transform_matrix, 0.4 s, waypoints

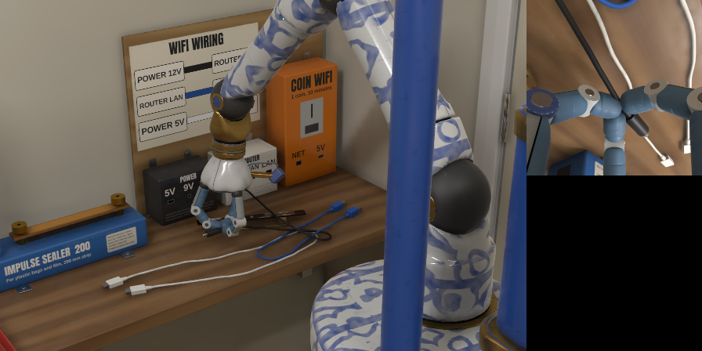R 479 180 48, -1 11 -99, -60 80 9, 1, tips 0 -2 132, 11 8 132, -8 5 131. Base. Camera -832 681 790, 83 -37 -41, -41 -91 -2
matrix: -0.800 -0.599 -0.007 0.479 -0.597 0.795 0.107 0.180 -0.059 0.090 -0.994 0.048; gripper: 0.001; thumb: 0.000 -0.002 0.132; index: 0.011 0.008 0.132; middle: -0.008 0.005 0.131
base: 0.000 0.000 0.000

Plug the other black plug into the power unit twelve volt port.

matrix: -0.866 -0.500 0.003 0.493 -0.497 0.861 0.110 0.167 -0.058 0.094 -0.994 0.077; gripper: 0.000; thumb: 0.000 0.004 0.127; index: 0.003 0.002 0.125; middle: -0.001 0.000 0.126
